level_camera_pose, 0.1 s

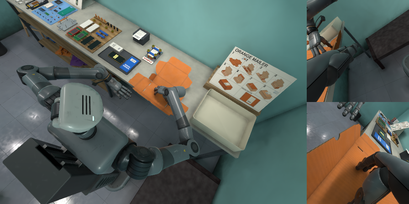R 152 956 519, 5 99 9, -81 -1 59, 96, tips 17 -13 122, 28 97 126, 6 107 125, -18 107 121. L -178 958 529, 9 100 -3, -90 9 43, 28, tips 59 -103 74, 33 -143 96, 6 -153 101, -22 -144 97. Base. Camera 1775, 9 89 44, 100 -10 0
R538739380505599509419499559096t500500500i500500500m500500500r500500500 L456740382509600497410509543028t500500500i500500500m500500500r500500500 B500500500

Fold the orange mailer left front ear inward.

R538740380506599508419501559096i500498500 L456741386506600498412506547028i500500499r500499499
